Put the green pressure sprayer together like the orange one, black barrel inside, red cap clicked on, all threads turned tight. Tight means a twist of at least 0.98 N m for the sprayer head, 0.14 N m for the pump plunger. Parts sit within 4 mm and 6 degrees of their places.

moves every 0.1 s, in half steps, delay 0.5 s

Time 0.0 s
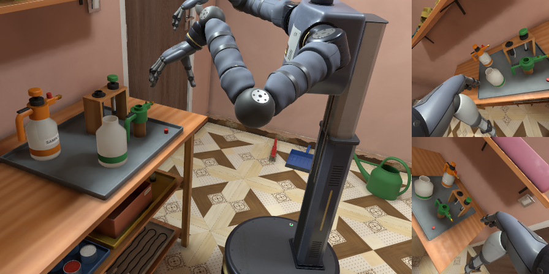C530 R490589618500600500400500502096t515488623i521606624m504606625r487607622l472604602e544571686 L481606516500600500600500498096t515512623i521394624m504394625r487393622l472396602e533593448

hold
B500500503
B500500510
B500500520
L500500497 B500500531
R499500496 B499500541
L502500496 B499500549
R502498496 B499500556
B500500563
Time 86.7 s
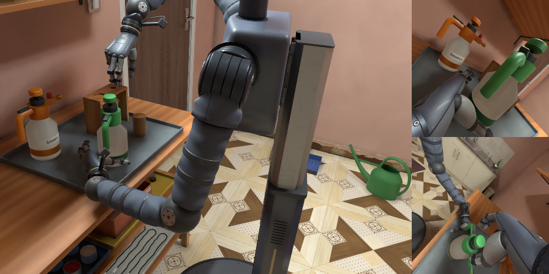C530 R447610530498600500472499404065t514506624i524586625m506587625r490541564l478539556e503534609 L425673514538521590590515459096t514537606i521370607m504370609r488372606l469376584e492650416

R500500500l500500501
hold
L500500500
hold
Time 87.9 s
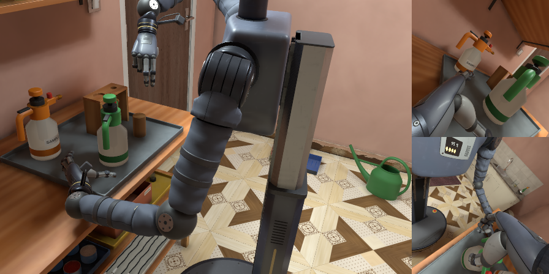C530 R461610533499600499504499400066t515506624i524587625m506587625r490540566l479539559e507539614 L420673500538521590590514459096t515536607i521371607m504370609r488369604l469375583e491649412

hold
hold
hold
hold
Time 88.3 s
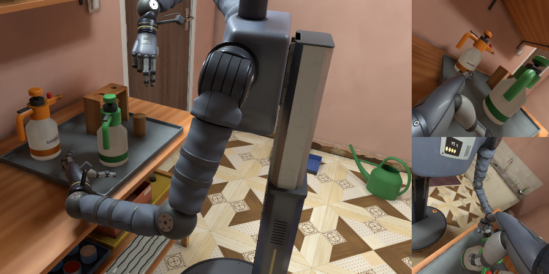C530 R461610533499600499504499400066t515506624i524587625m506587625r490540566l479539559e507539614 L420673500538521590590514459096t515536607i521371607m504370609r488369604l469375583e491649412

done
